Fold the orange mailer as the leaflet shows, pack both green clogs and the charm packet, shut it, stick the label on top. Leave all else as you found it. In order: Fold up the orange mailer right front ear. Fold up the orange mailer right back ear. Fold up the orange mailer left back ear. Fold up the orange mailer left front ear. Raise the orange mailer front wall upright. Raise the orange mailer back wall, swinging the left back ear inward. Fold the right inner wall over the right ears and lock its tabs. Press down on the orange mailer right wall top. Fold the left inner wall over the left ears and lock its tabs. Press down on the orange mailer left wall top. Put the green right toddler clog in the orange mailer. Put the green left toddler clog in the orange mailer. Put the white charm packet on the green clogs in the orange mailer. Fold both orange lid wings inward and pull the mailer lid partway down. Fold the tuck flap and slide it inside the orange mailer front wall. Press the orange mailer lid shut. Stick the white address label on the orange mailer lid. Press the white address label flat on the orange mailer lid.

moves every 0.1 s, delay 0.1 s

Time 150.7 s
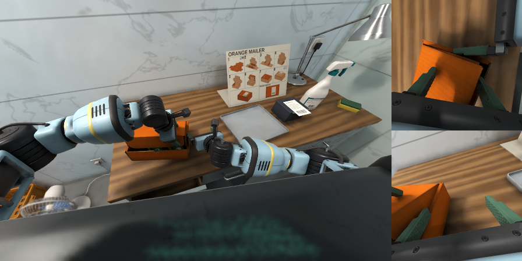C550 R508619353473548583595502530110e599592296 L480614342518593532512530405078e401563293 E492550

L498504496494505500500
L498506495492504500500
L499506494491503500500
L500506494490502500500
R502506500 L500507493490502500500
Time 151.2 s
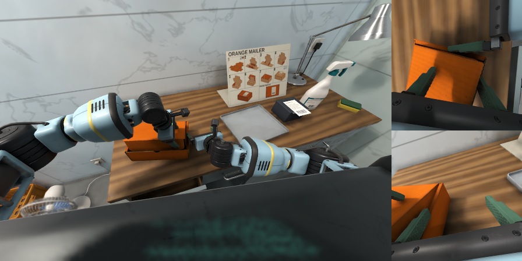C550 R508619353473548583595502530110e599592296 L480615340520596521507520402080e401563293 E492550

R502503500 L499508489492502500500
R503498499 L498510486494501500525
R509491496 L497511488495500500500
R518484495 L498510493496500500524
R529481494e528482495 L500509497496501500500
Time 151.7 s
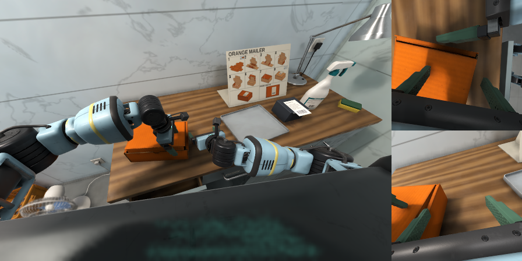C550 R511616352474550583595500530110e601591295 L479619335520597511505511401108e400565293 E492550

R538482493e536478490 L501509498
R539486495e537479485 L501509499498500500500e502500501
R535490496e533481483 L501508499
R527495498e525484485 L501507500
R519499500 L500506500
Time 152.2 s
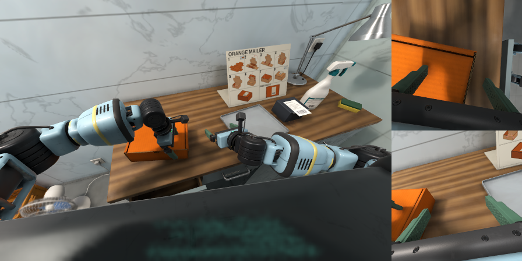C550 R530608349474550583595500530110e618581289 L479623334520598509504508400110e401565293 E492550

R510500501 L500506500
hold
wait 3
L500505499497500500500
hold
hold
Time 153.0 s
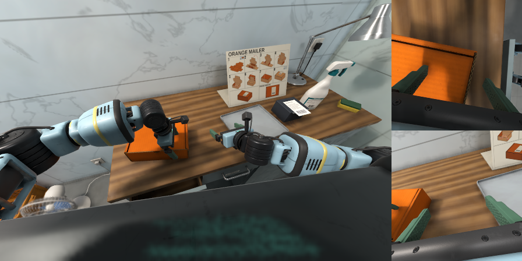C550 R534608349474550583595500530110e623578286 L479623335520597510504509401110e401566293 E492550

R511500503502499496460 L500502499
R524500505504499492460 L500497499
R536501507506498488460 L500486499
R543501507508497486460 L500473501499500500460
R547501508509497485460 L496464506499500502460
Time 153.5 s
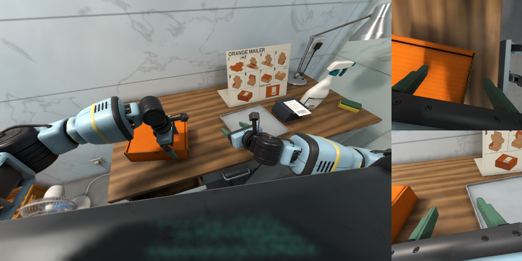C550 R546608351479547586593484532070e629574281 L479619334520598508504507400110e401564293 E492550

R547503509508497485472 L491461513498500504460
R546503510508498485500 L483467524497500506460
R546503510508498484500 L476478532496499509460
R547503509508497484500 L475487535496499510460
R548503510508497485500 L478493532496500509460
